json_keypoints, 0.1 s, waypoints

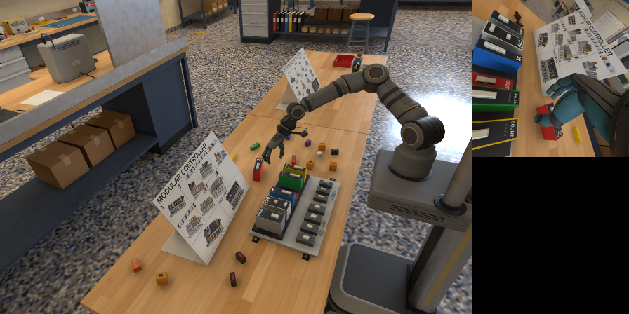R 556 107 133, 0 0 -100, 61 79 0, 46, tips 13 10 104, 18 69 106, 3 68 105. Base. Camera 213 1042 889, 40 -70 -60, -89 -44 -7
{"arm": {"points": [556.2, 107.2, 253.0, 536.1, 80.5, 133.1, 576.0, 132.7, 132.8], "thumb": [12.9, 10.1, 104.1], "index": [18.2, 68.6, 105.6], "middle": [3.0, 68.1, 105.2]}, "base": [0.0, 0.0, 0.000]}

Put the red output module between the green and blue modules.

{"arm": {"points": [592.1, 99.6, 249.9, 567.9, 77.9, 129.8, 617.7, 119.9, 129.9], "thumb": [13.1, 10.2, 104.1], "index": [18.1, 68.1, 105.6], "middle": [3.0, 68.4, 105.2]}, "base": [1.0, -0.3, 0.000]}
